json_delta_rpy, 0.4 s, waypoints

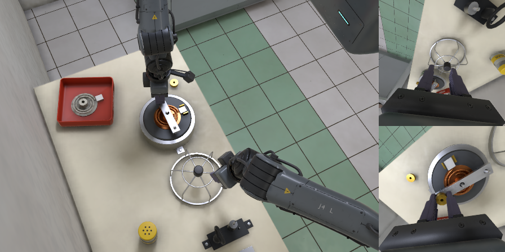R 434 -147 106, 0 0 -100, 36 93 0, 25. L 381 168 168, 9 -33 -94, 96 28 0, 39. Base. Camera 642 432 1219, -20 -37 -91, -91 41 4

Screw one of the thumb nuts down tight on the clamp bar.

{"right": {"position": {"x": -0.1, "y": 1.0, "z": -2.0}, "rotation": {"roll": 0.0, "pitch": 0.0, "yaw": -41.0}, "grip": 0.00}, "left": {"position": {"x": -0.2, "y": 0.2, "z": -0.1}}, "base": {"forward": 0.0, "left": 0.1, "turn_left": 0.0}}
